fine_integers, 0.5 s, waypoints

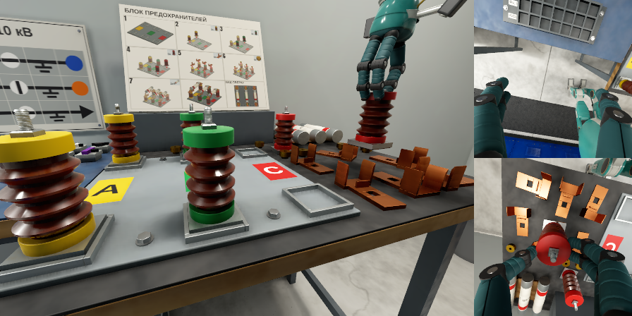R 393 -467 160, 0 -1 -100, -8 100 -1, 42, tips 0 -31 145, 12 29 146, -12 29 146. L 478 405 299, 0 0 -100, 0 -100 0, 126, tips 0 75 145, 12 -74 147, -12 -74 147. Base. Camera 180 -43 143, 85 -44 -30, -46 -89 0
39350,-46679,15991,-1248,31371,-200,4237,0,-3056,14493,1151,2915,14623,-1151,2867,14633,47782,40530,29864,-31395,-19,55,12610,0,7513,14545,1152,-7404,14655,-1151,-7405,14655,0,0,0

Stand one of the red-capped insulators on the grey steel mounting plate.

34908,-27732,16468,-902,31305,-226,2765,0,125,13290,1151,350,13815,-1152,303,13819,47765,40565,29829,-31400,-18,56,12610,0,7514,14545,1152,-7404,14656,-1151,-7404,14655,18,-9,-2
